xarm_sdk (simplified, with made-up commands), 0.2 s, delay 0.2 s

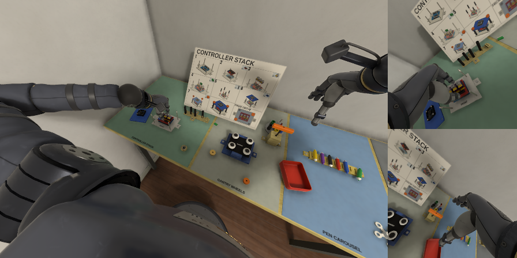R 524 -158 1093, 0 0 -100, 100 0 0, 96, tips 15 -12 123, 21 106 124, 4 106 125, -13 107 122, -28 104 102. L 435 353 902, 5 0 -100, -100 0 -5, 17, tips 15 -26 127, 15 -72 129, 6 -43 70, -10 -41 61, -22 -40 55. Head 27 53. Camera 116 34 1360, 53 27 -80, 45 -89 0
right.set_servo_cartesian([523.8, -158.0, 1092.9, -180.0, 0.0, 90.0])
right.set_gripper_position(850)
right.move_thumb(14.9, -12.0, 123.1)
right.move_index(21.1, 105.6, 124.2)
right.move_middle(4.0, 106.3, 125.3)
right.move_ring(-12.5, 106.7, 121.6)
right.move_little(-28.1, 104.3, 102.2)
left.set_servo_cartesian([434.9, 353.5, 902.3, -177.0, 0.2, -89.7])
left.set_gripper_position(147)
left.move_thumb(14.5, -25.9, 126.7)
left.move_index(15.3, -71.8, 128.9)
left.move_middle(6.4, -43.3, 69.6)
left.move_ring(-9.6, -41.1, 61.3)
left.move_little(-21.5, -40.2, 55.2)
head.move(27.0, 53.3)

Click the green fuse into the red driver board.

right.set_servo_cartesian([524.1, -157.8, 1093.1, -180.0, 0.0, 90.0])
left.set_servo_cartesian([434.9, 353.5, 902.2, -177.0, 0.2, -89.7])
left.set_gripper_position(610)
left.move_thumb(14.6, 12.7, 122.6)
left.move_index(14.9, -106.2, 123.1)
left.move_middle(6.4, -43.6, 74.4)
left.move_ring(-9.6, -39.7, 65.3)
left.move_little(-21.5, -38.9, 59.4)
